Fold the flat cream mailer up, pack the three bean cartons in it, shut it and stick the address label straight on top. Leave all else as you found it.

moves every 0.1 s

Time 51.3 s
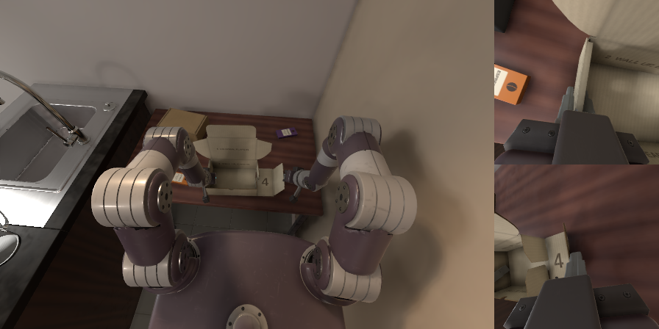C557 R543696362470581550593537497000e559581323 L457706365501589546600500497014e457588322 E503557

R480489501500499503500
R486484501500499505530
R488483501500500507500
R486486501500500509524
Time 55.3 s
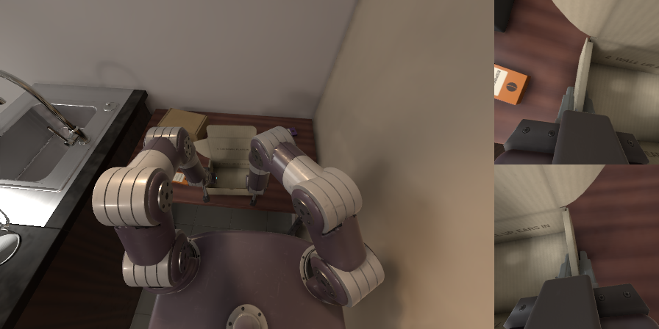C556 R514704366505582557600496497015e518590322 L458706366501589546600500498014e457589323 E503557

E506500
E527499
E559497
E592495
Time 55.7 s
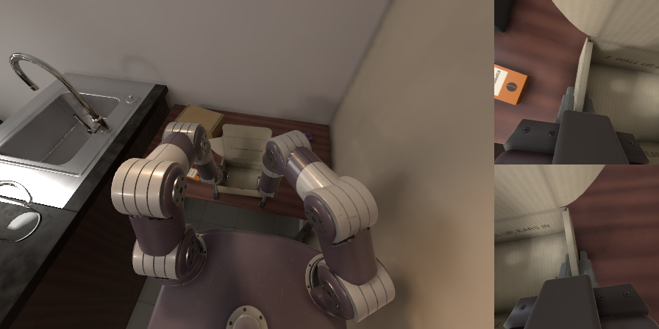C556 R534704362513582556598496482015e531590319 L478706372508589546598500483014e471589329 E512557

R504515503 E618494
E632494
E631494
E615495
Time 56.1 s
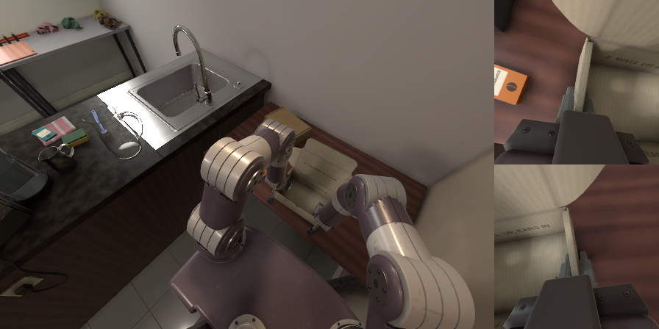C555 R597705326541582540574496433015e572590291 L555707363531589534574500433014e526589331 E544555

E587496
E551497
hold
hold
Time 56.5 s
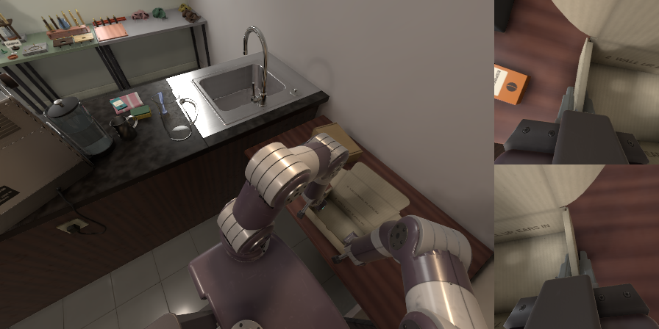C554 R616705301549582530556496417015e583590273 L584707347538589526557500418014e548589322 E557554

hold
hold
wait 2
R502501501500500500500 L502501501500500500500
hold
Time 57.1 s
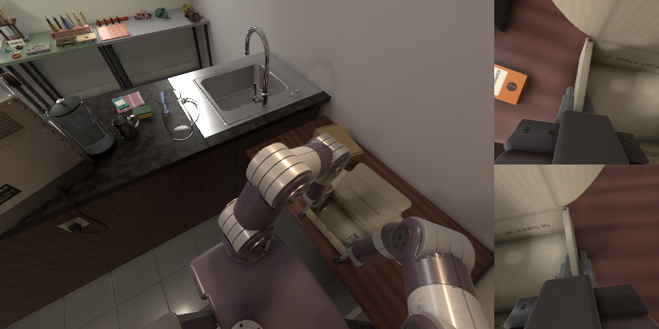C554 R616705300548583529556497417015e583589271 L583707346537589525556500417014e548589321 E557554

hold
hold
hold
R499499499500500500500 L499499499500500500500
